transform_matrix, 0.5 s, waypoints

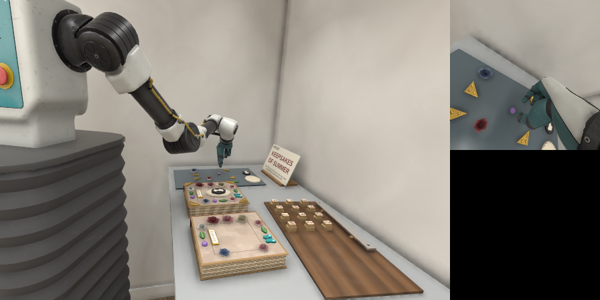R 615 -337 67, 0 1 -100, 96 29 0, 12, tips 15 27 124, 15 65 125, 6 44 74, -10 40 66, -21 39 59. Base. Camera -489 -529 398, 96 15 -23, 16 -98 5
matrix: -0.290 0.957 -0.004 0.615 0.957 0.290 0.006 -0.337 0.007 -0.002 -1.000 0.067; gripper: 0.012; thumb: 0.015 0.027 0.124; index: 0.015 0.065 0.125; middle: 0.006 0.044 0.074; ring: -0.010 0.040 0.066; little: -0.021 0.039 0.059
base: 0.000 0.000 0.000

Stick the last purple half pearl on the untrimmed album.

matrix: -0.290 0.957 0.005 0.615 0.957 0.290 0.000 -0.336 -0.002 0.004 -1.000 0.058; gripper: 0.013; thumb: 0.015 0.027 0.125; index: 0.015 0.067 0.126; middle: 0.006 0.044 0.075; little: -0.021 0.040 0.059
